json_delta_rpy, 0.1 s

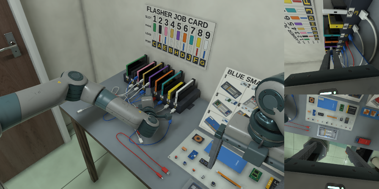R 490 -326 287, 0 0 -100, 0 -100 0, 128. L 794 184 100, 78 61 -13, -2 -18 -98, 12. Base. Camera 156 -312 756, 59 50 -64, 64 -77 -1

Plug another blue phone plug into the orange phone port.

{"right": {"position": {"x": 0.3, "y": -0.3, "z": -0.2}}, "left": {"position": {"x": 6.5, "y": 0.5, "z": -2.1}, "rotation": {"roll": 1.9, "pitch": -0.4, "yaw": 0.5}, "grip": 0.00}}
